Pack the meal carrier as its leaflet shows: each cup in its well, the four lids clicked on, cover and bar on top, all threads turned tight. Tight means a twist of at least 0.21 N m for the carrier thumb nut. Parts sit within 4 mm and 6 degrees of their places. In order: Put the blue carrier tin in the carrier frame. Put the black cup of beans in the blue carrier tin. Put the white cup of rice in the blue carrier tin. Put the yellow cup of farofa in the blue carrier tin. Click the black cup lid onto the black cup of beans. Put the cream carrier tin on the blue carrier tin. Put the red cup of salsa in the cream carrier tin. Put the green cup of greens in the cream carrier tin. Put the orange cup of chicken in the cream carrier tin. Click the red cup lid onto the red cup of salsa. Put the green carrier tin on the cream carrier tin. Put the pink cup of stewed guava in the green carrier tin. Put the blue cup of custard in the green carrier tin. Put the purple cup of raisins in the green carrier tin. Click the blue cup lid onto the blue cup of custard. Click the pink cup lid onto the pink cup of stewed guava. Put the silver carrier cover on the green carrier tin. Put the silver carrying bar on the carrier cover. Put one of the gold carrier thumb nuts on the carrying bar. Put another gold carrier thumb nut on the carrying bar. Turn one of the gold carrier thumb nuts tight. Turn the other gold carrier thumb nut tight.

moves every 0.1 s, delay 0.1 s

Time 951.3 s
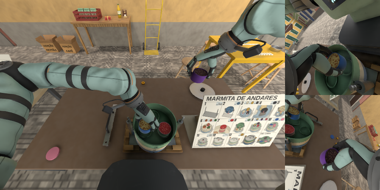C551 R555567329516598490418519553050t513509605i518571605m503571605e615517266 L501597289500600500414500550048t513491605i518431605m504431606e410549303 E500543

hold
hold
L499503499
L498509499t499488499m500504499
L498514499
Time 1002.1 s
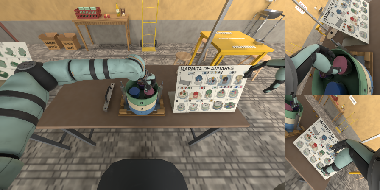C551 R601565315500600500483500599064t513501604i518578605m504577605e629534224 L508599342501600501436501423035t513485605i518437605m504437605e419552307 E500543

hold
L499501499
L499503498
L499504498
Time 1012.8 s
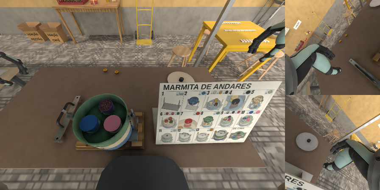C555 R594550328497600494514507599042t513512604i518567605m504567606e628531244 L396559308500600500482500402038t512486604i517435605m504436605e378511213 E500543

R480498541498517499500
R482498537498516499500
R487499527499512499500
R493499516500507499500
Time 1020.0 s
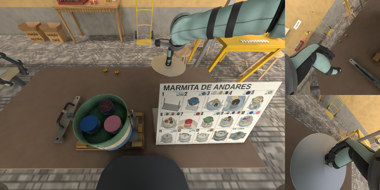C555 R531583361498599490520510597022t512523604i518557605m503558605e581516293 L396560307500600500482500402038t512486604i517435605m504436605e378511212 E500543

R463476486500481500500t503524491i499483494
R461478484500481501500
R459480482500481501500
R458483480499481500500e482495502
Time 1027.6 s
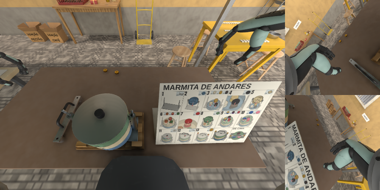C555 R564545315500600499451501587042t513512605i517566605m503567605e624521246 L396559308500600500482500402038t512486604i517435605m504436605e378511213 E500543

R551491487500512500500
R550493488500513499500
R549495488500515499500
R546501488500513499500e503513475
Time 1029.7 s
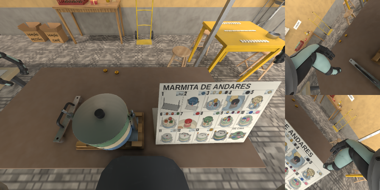C555 R601547306500600500483500599042t513512605i517566605m503567605e629532220 L396560308500600500482500402038t512486604i517435605m504436605e378511213 E500543

B474506500
B462509500
B452511500
B445513500
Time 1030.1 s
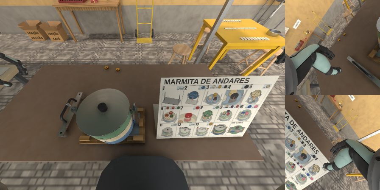C556 R601547305500600500483500599042t513512605i517566605m503567605e628532217 L396559306500600499482499402038t512486604i517435605m504436605e378511210 E500543

B442514499
B442514499
B446513500
B453511500
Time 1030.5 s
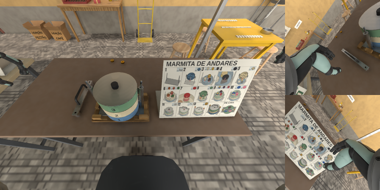C555 R601547306500600500483500599042t513512605i517566605m503567605e629532220 L396560308500600500482500402038t512486604i517435605m504436605e378511214 E500543

B462509500
B474506500
L501499503500500500500 B488503500
hold
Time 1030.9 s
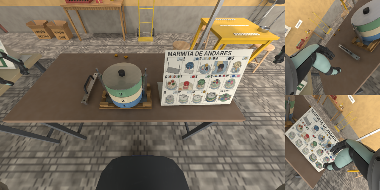C555 R601547307500600501483499599042t513512605i517566605m503567605e629532222 L396560308500600500482500402038t512486604i517435605m504436605e378512216 E500543

hold
hold
hold
hold
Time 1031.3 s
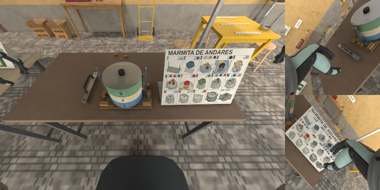C555 R601548306500600500483500599042t513512605i517566605m503567605e629532219 L396560308500600500482500402038t512486604i517435605m504436605e377511212 E500543

hold
hold
hold
L501494502500503500500t500499500
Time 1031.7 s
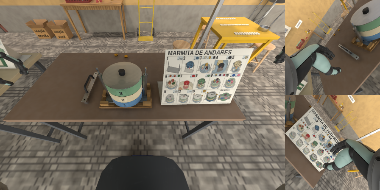C555 R601547307500600500483500599042t513512605i517566605m503567605e629532220 L396560308500600500482500402038t512486604i517435605m504436605e378511214 E500543

R500498498 L502490504500506500500t501495500i500503500m500502500
L505496512500510500500t500499500i500501500m500501500
L508504521500513500500
L509510524500515500500m500499500
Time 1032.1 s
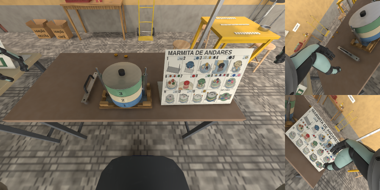C555 R601547306500600500483500599042t513512605i517566605m503567605e629532220 L397558311500600500473500404034t513483604i517437605m504437605e375514218 E500543

L508514523500517500500t500501500
L509516523501518500500
L510519524501518500500
L511523527501517500500
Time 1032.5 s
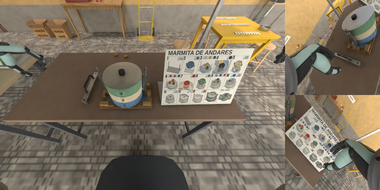C555 R601547306500600500483500599042t513512605i517566605m503567605e629532220 L401564322500600500450500413036t513485604i517436605m504436605e369524232 E500543

L511526530500517500500
L511527530500518500500
L511526528501518500500
L511525526501517500500
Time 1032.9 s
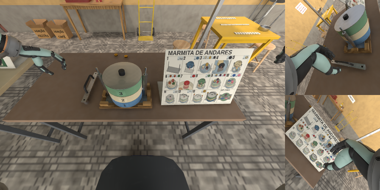C555 R601547306500600500483500599042t513512605i517566605m503567605e629532220 L406576335500600499428500431036t513485604i517436605m504436605e368538251 E500543

L510524523501517501500
L508523520501516501500
L507523519501515500500
L507526519501513500500
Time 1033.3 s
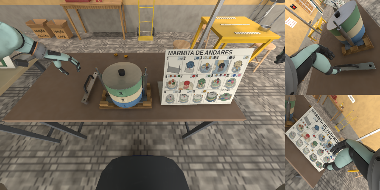C555 R601547306500600500483500599042t513512605i517566605m503567605e629532219 L410587346500600499412500452036t513485604i517436605m504436605e373550266 E500543

L507529517501510501500
L505523510500507501500
L502514504500504501500
L500506500501502500500
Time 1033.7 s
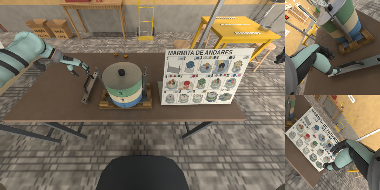C555 R601547306500600500483500599042t513512605i517566605m503567605e629532219 L413599353500600499406500467036t513485604i517436605m504436605e380559276 E500543

hold
hold
hold
L500504499t500499500i500502500m500502500
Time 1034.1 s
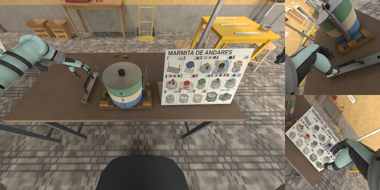C555 R601547306500600500483500599042t513512605i517566605m503567605e629532219 L413601354500600500405500469036t513485604i517436605m504436605e381560277 E500543

L499510499t500496500e501502500
L498517499t500499500i500501500
L499522499t500495500i500502500m500502500
L500524499t500501500i500500501m500501500
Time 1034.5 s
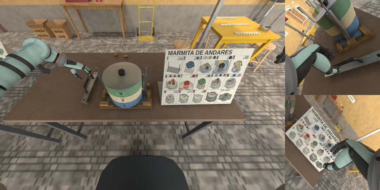C555 R601547306500600500483500599042t513512605i517566605m503567605e629532219 L413606354500600500405500469032t513483604i517438605m504438605e381561277 E500543

L499523499500499501500t500501500
L500516499m500499500
L500510499
L500504499i500500499
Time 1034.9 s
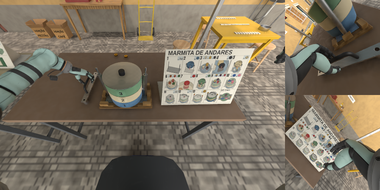C555 R601547306500600500483500599042t513512605i517566605m503567605e629532219 L413616353500600500405500468032t512483604i517438606m504439605e382566277 E500543

hold
hold
hold
Lt500497500i500502500m500503500
Lt500495500i500504500m500505500
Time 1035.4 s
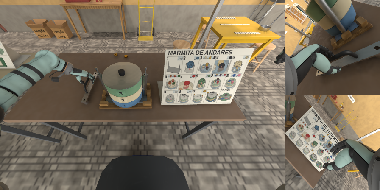C555 R601547306500600500483500599042t513512605i517566605m503567605e629532219 L413617354500600500405500468033t512483604i517438605m504438605e382567277 E500543

Lm500505500
Lt500496500i500504500m500505500
Lt500496500i500504500m500505500
Lt500496500m500505500
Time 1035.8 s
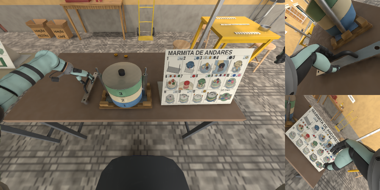C555 R601547306500600500483500599042t513512605i517566605m503567605e629532219 L413617354500600500405500468022t513478604i517443605m504444605e382567277 E500543

Lt500496500i500504500m500505500
Lt500496500i500504500m500505500
Lt500496500i500504500m500505500
Lt500496500i500504500m500505500
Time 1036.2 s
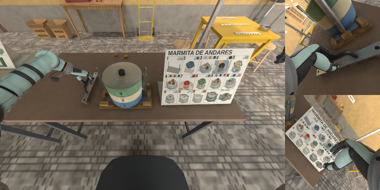C555 R601547306500600500483500599042t513512605i517566605m503567605e629532219 L413617354500600500405500468012t513473604i517447605m504450606e382567277 E500543

Lt500496500i500504500m500505500
Lt500496500i500504500m500506500
Lt500496500i500504500
Lt500495500i500504500
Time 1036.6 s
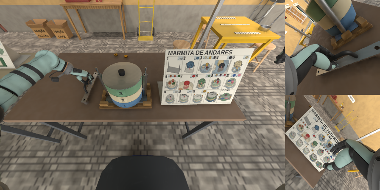C555 R601547306500600500483500599042t513512605i517566605m503567605e629532219 L413617354500600500405500468002t513469604i517452605m504456606e382567277 E500543

Lt500495500i500504500
Li500505500
Lt500496499i500502499m500502499
Lt501486494i499509496m500505497
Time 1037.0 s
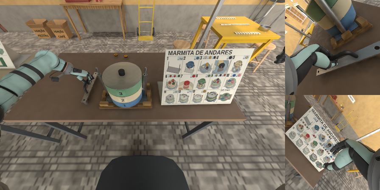C555 R601547306500600500483500599042t513512605i517566605m503567605e629532219 L413617354500600500405500468000t513465605i518456606m504458606e382567277 E500543

Lt501484494i499509496m500505497
Lt501493498i500504499m500502499
Lt501498499i501502499m500501500
Lt501493497i500506498m500502499
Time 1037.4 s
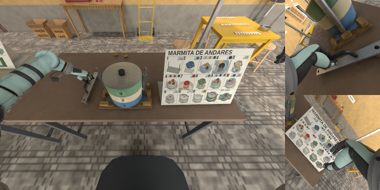C555 R601547306500600500483500599042t513512605i517566605m503567605e629532219 L413617354500600500405500468000t513463604i517456605m503459605e382567277 E500543

Lt502482492i499513495m500506497
Lt504473485i498518491m501509495
Li498518490m501510495
hold
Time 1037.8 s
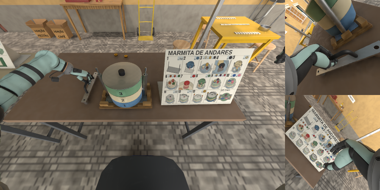C555 R601547306500600500483500599042t513512605i517566605m503567605e629532219 L413617354500600500405500468000t512459603i518458605m502461604e382567277 E500543

Lt505478488
Lm501509495
hold
hold
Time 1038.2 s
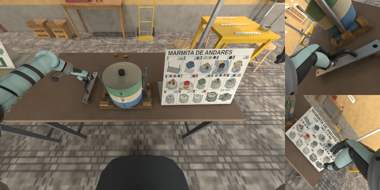C555 R601547306500600500483500599042t513512605i517566605m503567605e629532219 L413617354500600500405500468000t512459603i518458604m503462604e382567277 E500543

L500497499m502509495
hold
hold
hold
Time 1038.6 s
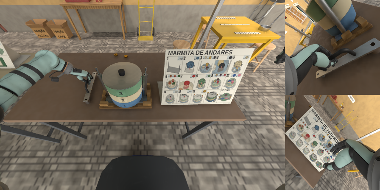C555 R601547306500600500483500599042t513512605i517566605m503567605e629532219 L413617354500600500405500468000t511458602i518459604m502462604e382567277 E500543

L500494498
L500489498
L500481499500498500500m502510494
L500472499500496500500
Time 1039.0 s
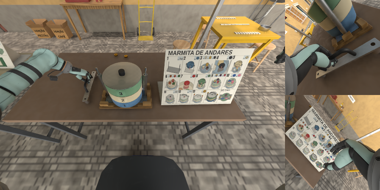C555 R601547306500600500483500599042t513512605i517566605m503567605e629532219 L413614353500600500406499467000t511458602i518459604m503462604e381566276 E500543

L500464499500492500500
L501457499500488499500
L500453499500485499500
L500451499500485500500
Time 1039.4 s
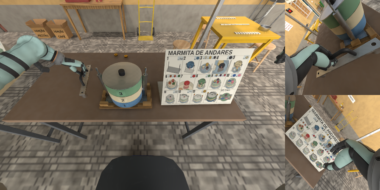C555 R601547306500600500483500599042t513512605i517566605m503567605e629532219 L413598353500600500411500454000t512458602i518459604m504462604e378559274 E500543

L500451499500485500500
L501451499500485500500e498474496
L502452499500484500500e499475495
L504453498500484499500e501478498
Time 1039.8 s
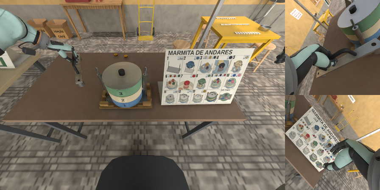C555 R601547306500600500483500599042t513512605i517566605m503567605e629532219 L413577354499600500425499434000t512458602i518459604m504462604e376547271 E500543

L508456498500484499500
L512460498500484500500i498515492
L517464498501483500500m501511493
L522468497501483500500
